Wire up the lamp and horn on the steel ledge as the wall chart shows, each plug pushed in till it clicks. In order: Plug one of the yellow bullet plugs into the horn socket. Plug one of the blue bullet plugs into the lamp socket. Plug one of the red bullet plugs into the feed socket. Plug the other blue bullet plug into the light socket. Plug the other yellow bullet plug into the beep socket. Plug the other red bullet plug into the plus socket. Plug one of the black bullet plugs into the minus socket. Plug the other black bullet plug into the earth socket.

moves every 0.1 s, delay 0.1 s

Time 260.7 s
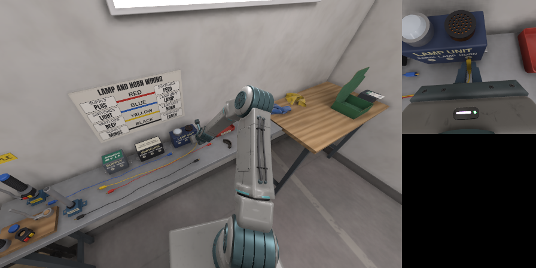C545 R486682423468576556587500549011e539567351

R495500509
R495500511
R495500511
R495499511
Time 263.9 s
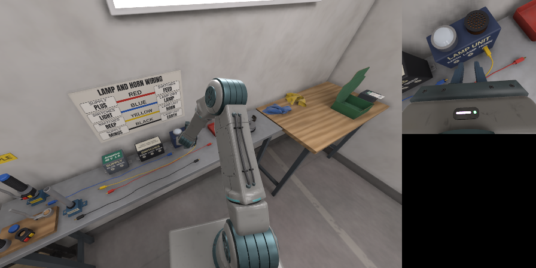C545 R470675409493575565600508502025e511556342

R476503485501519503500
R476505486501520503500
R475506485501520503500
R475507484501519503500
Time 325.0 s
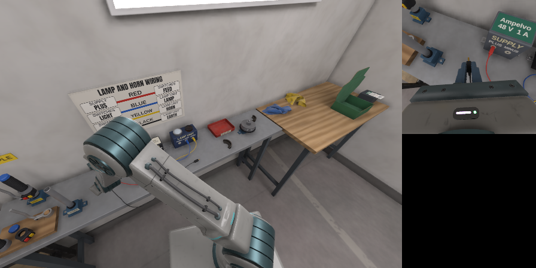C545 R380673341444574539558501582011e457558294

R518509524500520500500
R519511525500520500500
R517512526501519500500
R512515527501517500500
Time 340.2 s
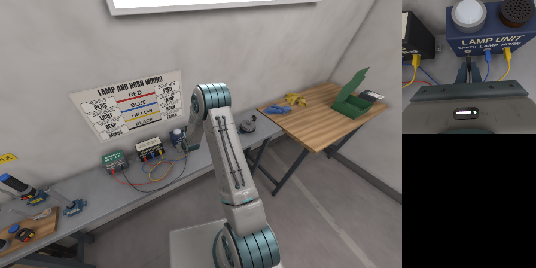C545 R467683407467575557587500549011e507559343

hold
hold
R499500501
R499500502499500499500
R498500503498500499500
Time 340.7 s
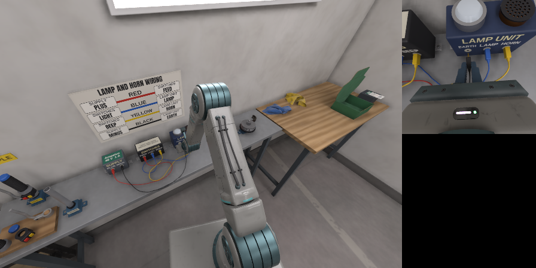C545 R467684407468576557587500549011e506559343

R498500504498500499500
R498501504498501499500
R498501504498501498500
R497500504
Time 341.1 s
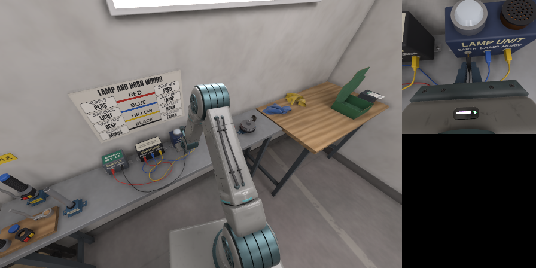C545 R466684409470578555587500549011e505559343

R498500505
R497500507
R496500508
R496500509
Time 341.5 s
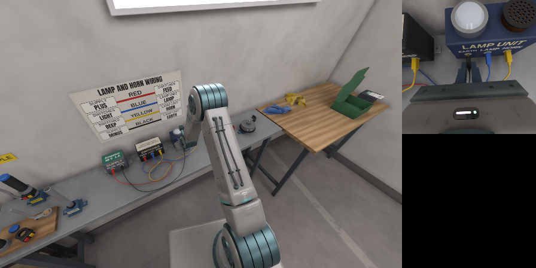C545 R465684410470579554587500549011e504560343

R495500511501500501500
R494500512
R500501501500500500500
R500501501501500500500
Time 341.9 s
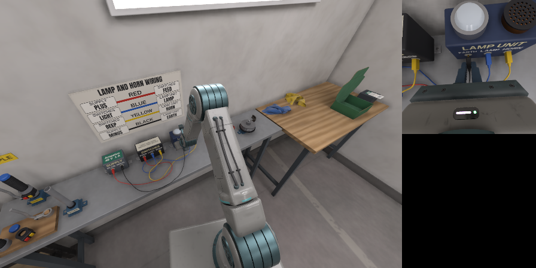C545 R465684410471580552587500549011e504560343

hold
hold
hold
hold
R500500501502500501500
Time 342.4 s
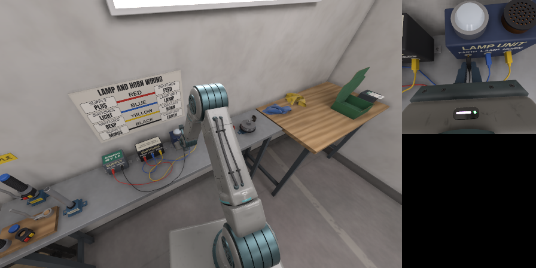C545 R465684410470579553587500549011e505560343

R501500500
hold
hold
R502500497
R504500494
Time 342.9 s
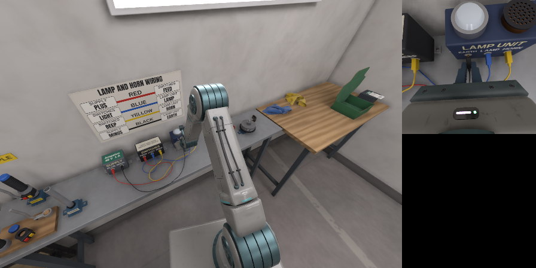C545 R466684409470578555587500549011e505560343

R504500493
hold
hold
hold
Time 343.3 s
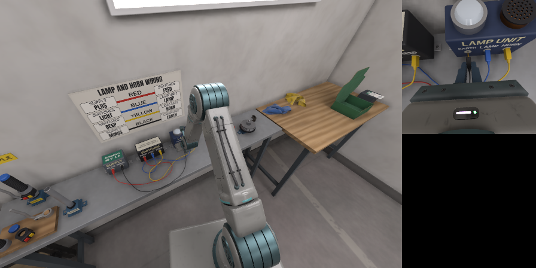C545 R467684408470578555587500549011e505559343

hold
hold
R500500501498500499500
R499500502496500498500
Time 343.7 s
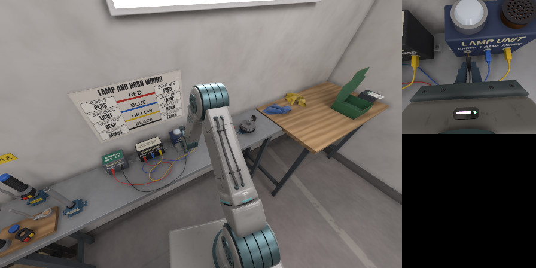C545 R467684408470579553587500549011e505559343

R498499503496500498500
R498499504497500499500
R498500504
R498500505
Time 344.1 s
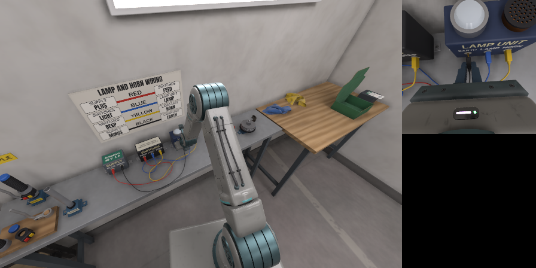C545 R466684409472582550587500549011e505559343

R497500506
R496500507
R496500508501500500500
R495500510
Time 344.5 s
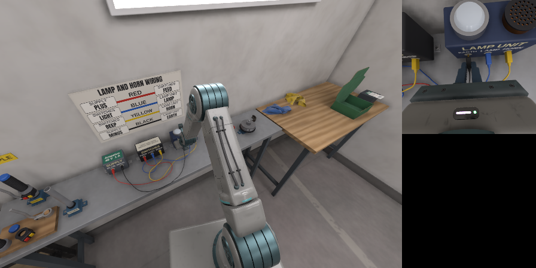C545 R465684410472583549587500549011e504560343

R494500511
R494501513
R500501501501500501500
hold
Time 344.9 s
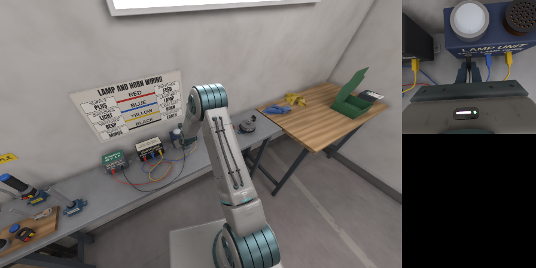C545 R465684410472583549587500549011e505560343

hold
hold
hold
hold
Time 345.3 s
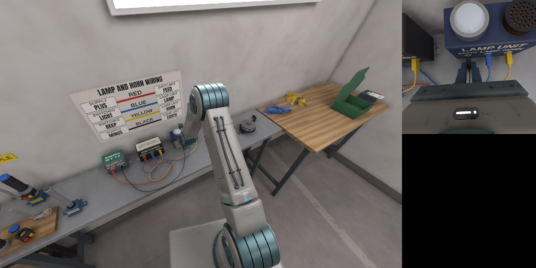C545 R465684410472582549587500549011e505559343

R500500500501500500500
R501500499
hold
hold
R503500495
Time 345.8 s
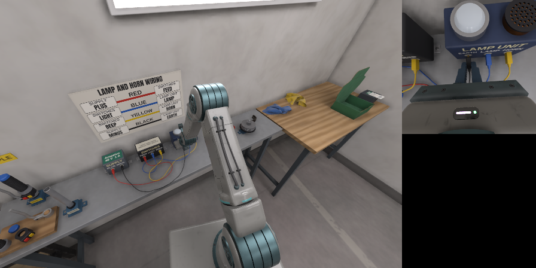C545 R465684410472582550587500549011e505559343

R504500492
R505500492500500500500
hold
hold
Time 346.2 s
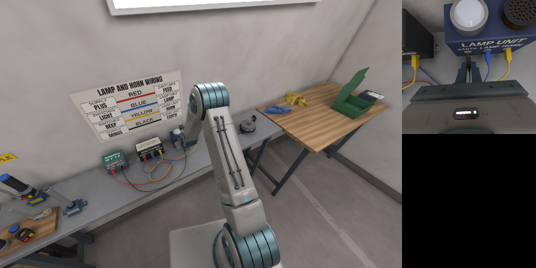C545 R467684408472582550587500549011e505559343

hold
hold
R500499499498500499500
R500499499495501497500
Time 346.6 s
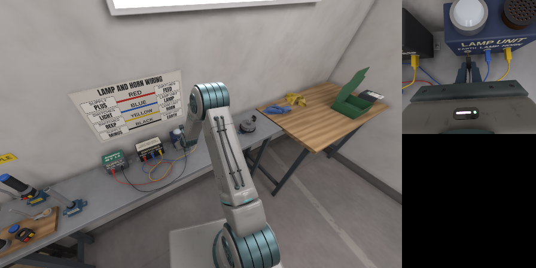C545 R467684408472582549587500549011e505558342

R500498499493501496500
R499498499494500496500
R500498499496500498500
R500499500
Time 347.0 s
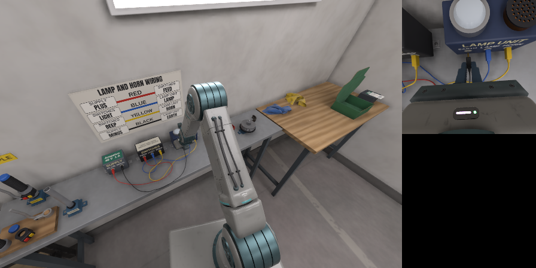C545 R466683407476587543587500549011e503558341

hold
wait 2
R500500500
R499500501
R499500503
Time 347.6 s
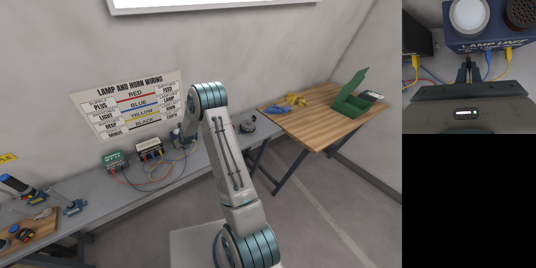C545 R466683408476587542587500549011e504558341

R498500504
R498500504
R497499505
R497500506
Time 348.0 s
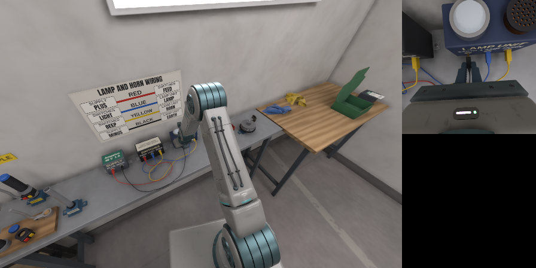C545 R466683409476588542587500549011e503559342

R497500506
R497500506501500500500
R496500508
R495500509
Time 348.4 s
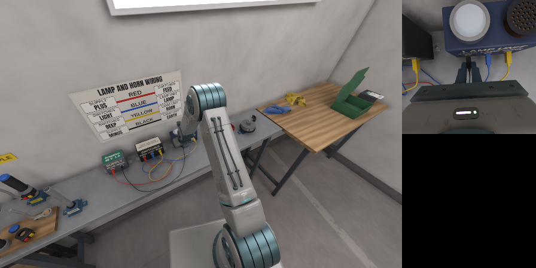C545 R465683410477588542587500549011e502559342

R495500510
R495500511
R495499510
R494499512
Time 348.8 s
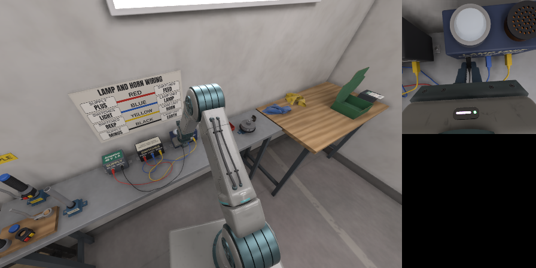C545 R464683412477588541587500549011e502560343

R493499514
R499500502502500501500
hold
hold
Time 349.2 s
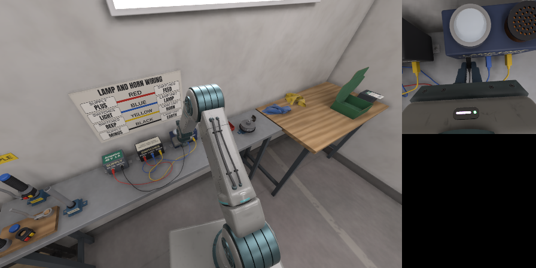C545 R465683411477588541587500549011e503559342

R499500502
hold
hold
R500499501
R500499500
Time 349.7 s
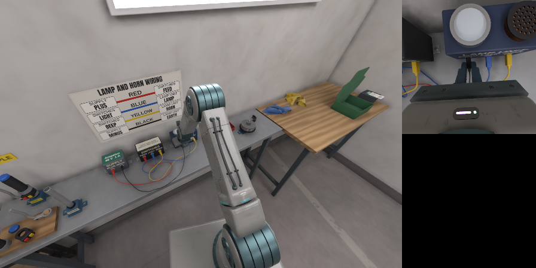C545 R465683411477588541587500549011e503560342

hold
R500499500501500500500
hold
hold
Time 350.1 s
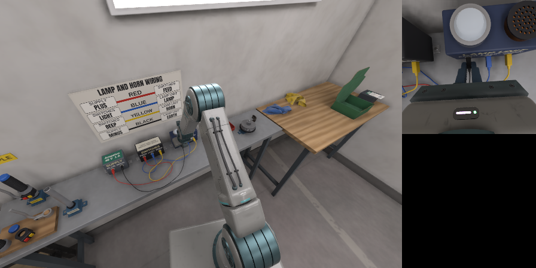C545 R465683411477588542587500549011e502559342

R500499500501500500514
hold
hold
hold
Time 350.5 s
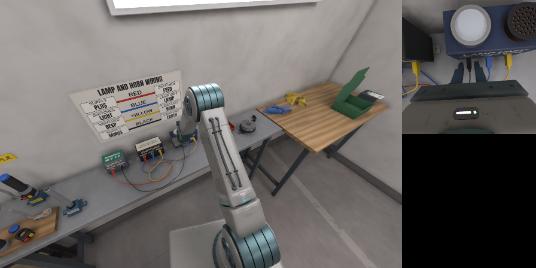C545 R464683411477588543587499549025e502559342

R501500500
R502497498
R503492495499500500500
R504483491
R506476488501500501535
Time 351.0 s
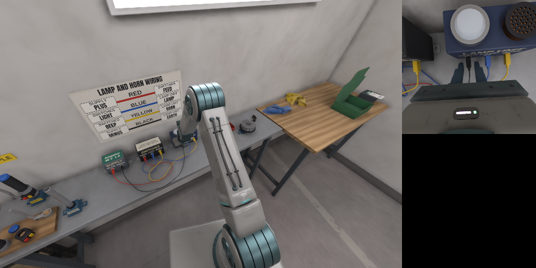C545 R466680409477588542587500549025e503556340

R508468484503500502500
R510463482505500503500
R511459480506500504500
R511458479507500504500
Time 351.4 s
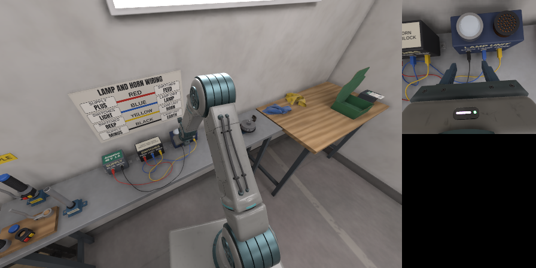C545 R469667403474585547587500549060e510544330

R511460480507500504500
R510464481507500504500
R508472486505500503500
R505481491503500502500
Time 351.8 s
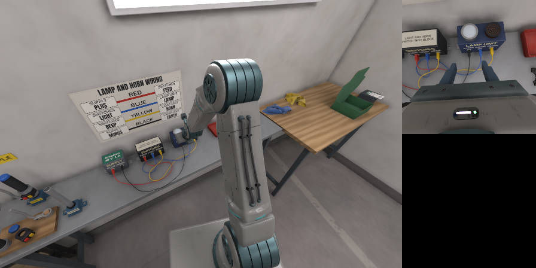C545 R473651395470578555587500548060e517533317

R502490495
hold
hold
hold
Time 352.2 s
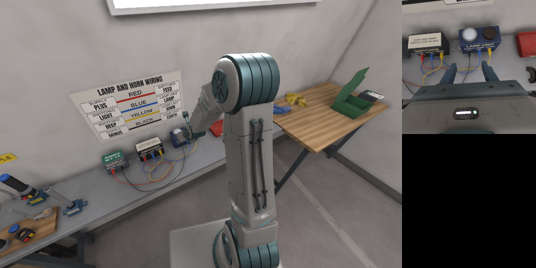C545 R475648393469577556587500548060e518532314

hold
hold
hold
hold
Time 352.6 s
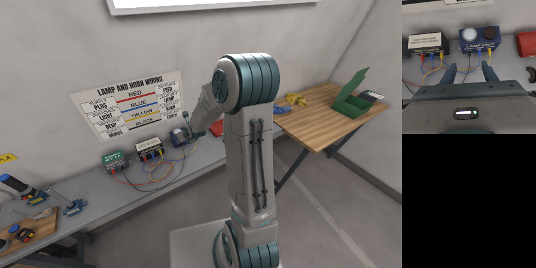C545 R474648393469577556587500549060e519532315

hold
hold
hold
hold
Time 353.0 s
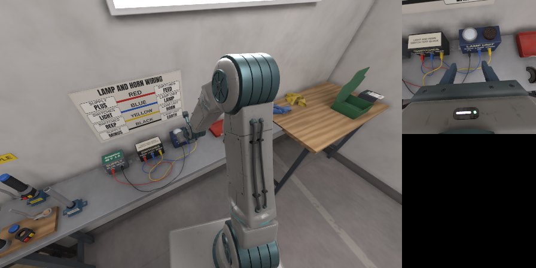C545 R474648393469577556587500549060e519532315

done
